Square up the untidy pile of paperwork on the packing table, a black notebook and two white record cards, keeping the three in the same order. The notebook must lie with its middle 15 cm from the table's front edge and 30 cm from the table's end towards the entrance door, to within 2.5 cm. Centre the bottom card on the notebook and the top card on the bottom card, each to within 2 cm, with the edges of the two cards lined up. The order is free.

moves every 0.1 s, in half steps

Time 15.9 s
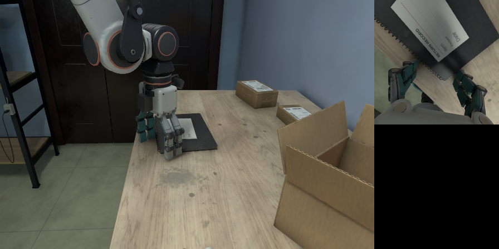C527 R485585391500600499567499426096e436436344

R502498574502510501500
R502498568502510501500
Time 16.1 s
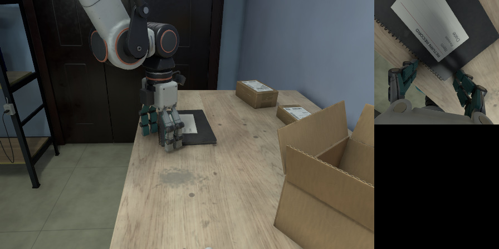C527 R485585400500600499564499423096e436438348

R503498560502508501500
R503496545503506499500
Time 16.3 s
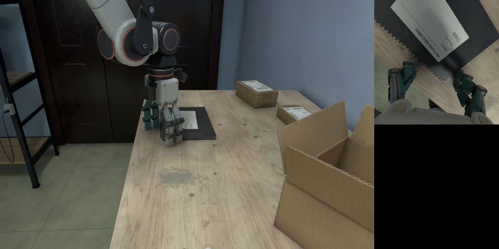C527 R486585407500600499561499421096e436440351

R503496529
R501496513
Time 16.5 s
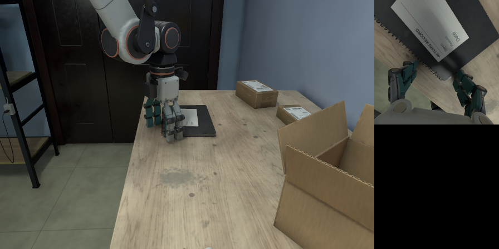C527 R486585411500600499560499420096e436441352

R499496502502500501500
hold
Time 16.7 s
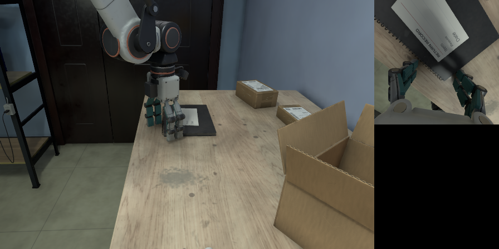C527 R486585411500600500560500420096e436441352

R499498497500500500500
hold
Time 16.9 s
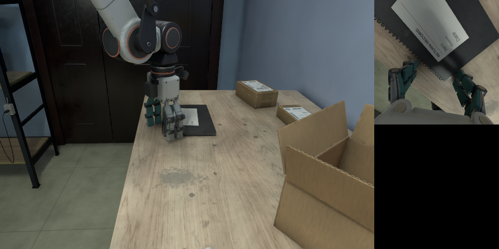C527 R486585411500600500560500420096e436441352

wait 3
R499496497
hold
hold
R494494493
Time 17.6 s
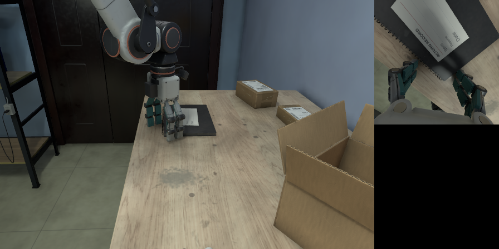C527 R486585411500600500560500420096e436441352

R489488489500500500507
R482472486
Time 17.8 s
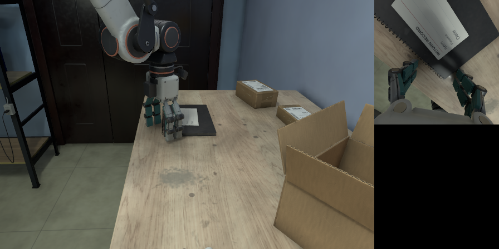C527 R485584410500600500560500420096e435440351

R477458482500500500524
R479440483
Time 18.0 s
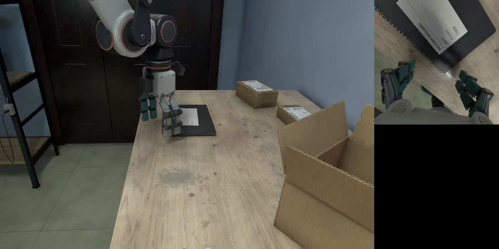C527 R483580409500600500560500420115e432436349

R488428488
R493422495
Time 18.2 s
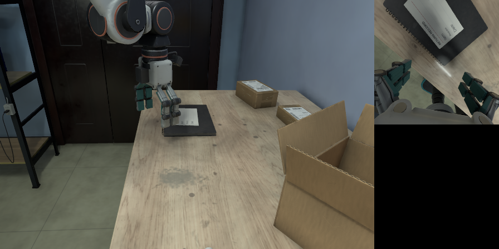C527 R482572407500600500560500420120e428432344

R496422498
R498436499
